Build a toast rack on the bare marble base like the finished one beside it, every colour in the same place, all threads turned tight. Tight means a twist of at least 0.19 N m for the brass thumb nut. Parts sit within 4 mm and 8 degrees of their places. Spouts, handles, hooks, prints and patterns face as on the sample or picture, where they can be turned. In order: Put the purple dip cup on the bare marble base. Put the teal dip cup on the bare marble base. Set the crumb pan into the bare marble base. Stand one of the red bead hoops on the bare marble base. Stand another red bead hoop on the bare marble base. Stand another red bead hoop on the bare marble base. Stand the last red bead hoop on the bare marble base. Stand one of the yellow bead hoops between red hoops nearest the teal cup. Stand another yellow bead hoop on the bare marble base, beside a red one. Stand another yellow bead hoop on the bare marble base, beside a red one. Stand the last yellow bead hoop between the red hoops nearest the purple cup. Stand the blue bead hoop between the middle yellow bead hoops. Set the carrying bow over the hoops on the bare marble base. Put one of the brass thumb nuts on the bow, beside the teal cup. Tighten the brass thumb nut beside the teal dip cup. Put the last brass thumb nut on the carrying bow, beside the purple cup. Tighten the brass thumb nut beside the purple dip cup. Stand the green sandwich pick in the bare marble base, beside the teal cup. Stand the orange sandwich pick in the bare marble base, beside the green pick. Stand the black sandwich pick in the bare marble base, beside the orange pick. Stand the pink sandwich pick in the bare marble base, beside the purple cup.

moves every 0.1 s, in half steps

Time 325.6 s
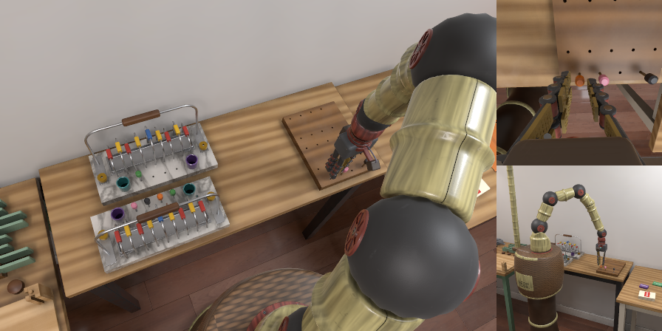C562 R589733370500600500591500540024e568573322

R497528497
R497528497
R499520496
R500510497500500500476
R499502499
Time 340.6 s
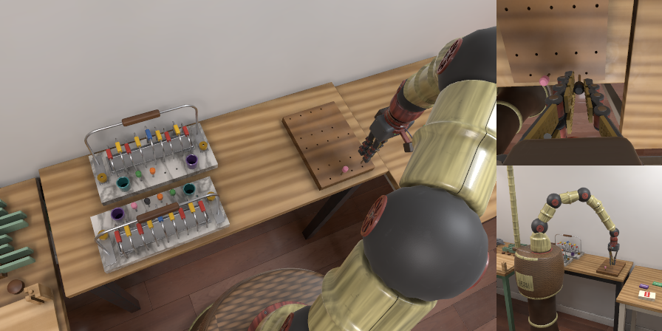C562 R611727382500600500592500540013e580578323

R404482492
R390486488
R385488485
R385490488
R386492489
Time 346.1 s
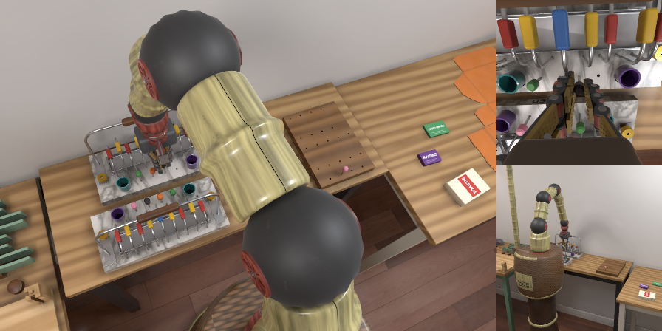C562 R463736370500600500592500539013e493578321

R503508497500500503500
R503508497
R501508499501500501511
R501506499
hold
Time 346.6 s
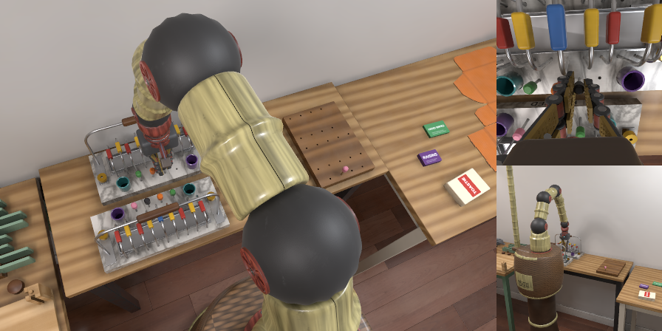C562 R463738370498600501592501539013e493580322

hold
hold
hold
hold
hold
R504480499
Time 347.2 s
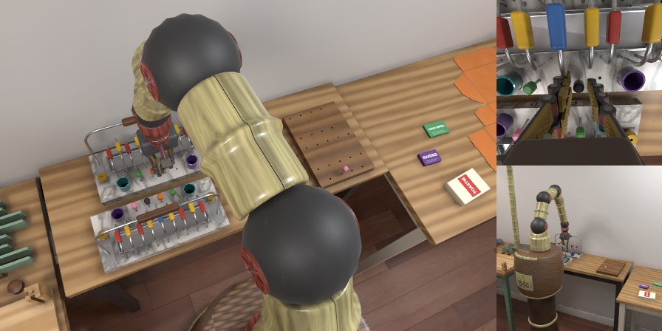C562 R463738370499600501592501539025e493580322

R506460497
R516444499
R531442499
R562450503
R592466504
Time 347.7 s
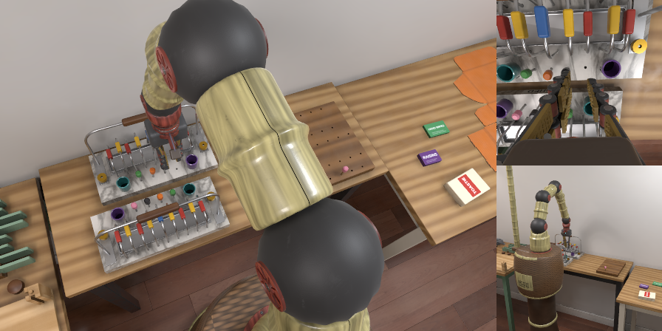C562 R472726370498600501592501539024e500571318

R612484502
R617494502499500499500
R620498502
R619498504
R619498501
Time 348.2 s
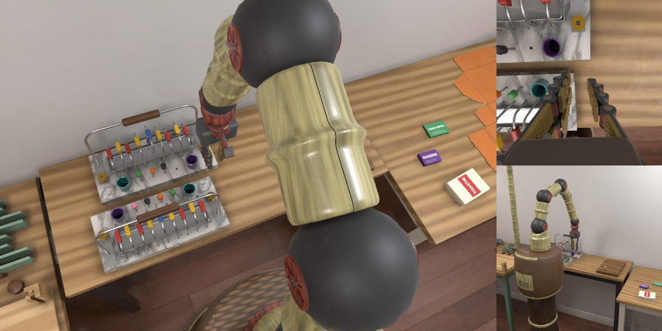C562 R502726371498600500592502539024e516566319

R617498502500498497500
R620496502
R620498502
R619498504
R619498504
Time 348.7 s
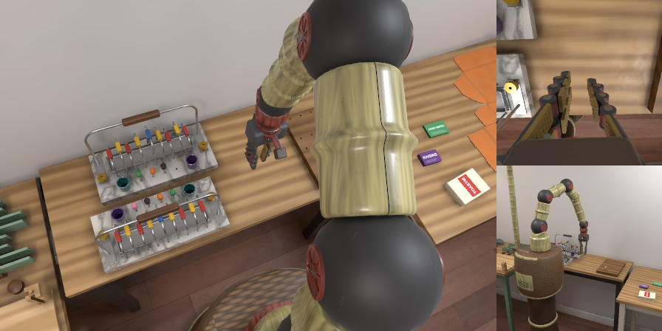C562 R532726372498600500592502540024e534565321

R619498504
R617498502
R617498502
R617498502
R619498504
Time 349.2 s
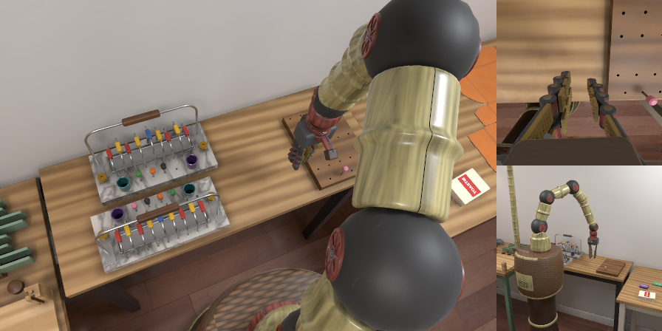C562 R563726373498600500592502540024e551566321

R617498502499500496500
R617498502
R615500502
R605502503
R589510501
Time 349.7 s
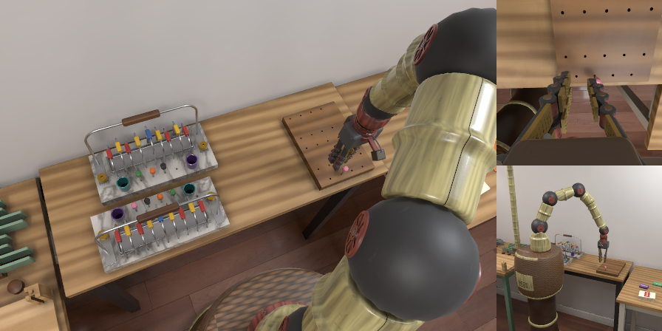C562 R592727374499600500592501540024e568570321

R559516500
R533520500
R511518501
R501512499
hold
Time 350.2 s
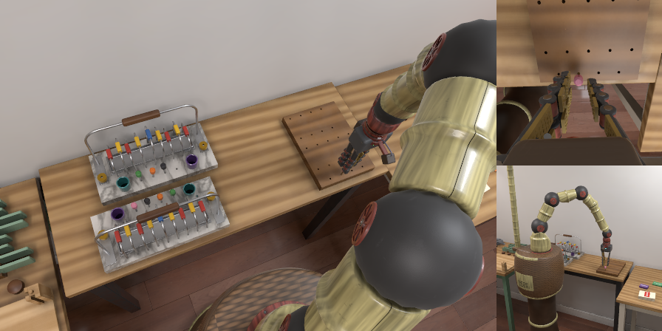C562 R598732375500600500592501540024e573575323

hold
hold
hold
hold
R495498497
hold
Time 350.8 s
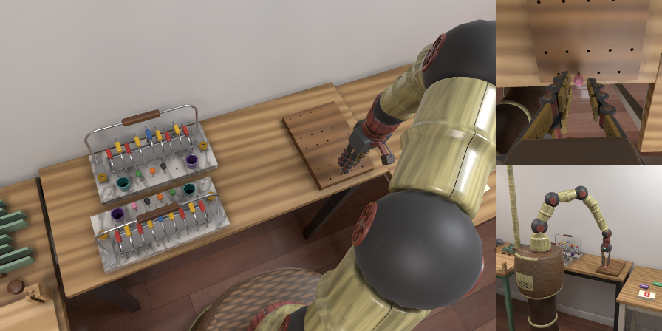C562 R598732375500600500592500540024e573575323

hold
hold
R497508497
R497520497
R499528496
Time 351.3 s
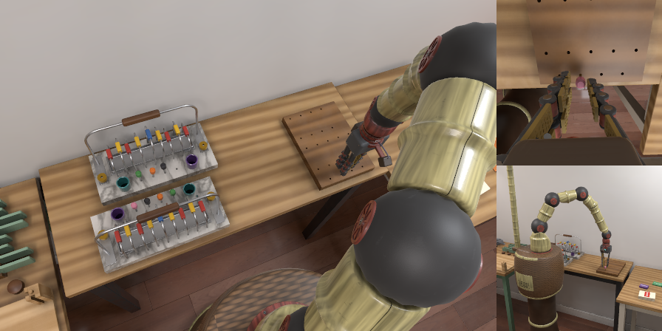C562 R598735374500600500592500540024e574577324

R500526497
R499518496
R497510497501500499476
R499502499
R497500497
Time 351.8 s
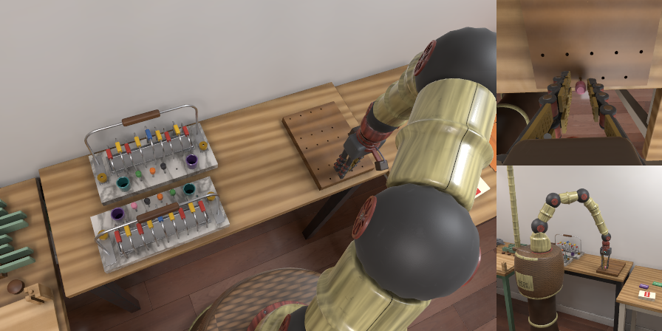C562 R598739374500600500592500540024e574580325

hold
hold
hold
hold
hold
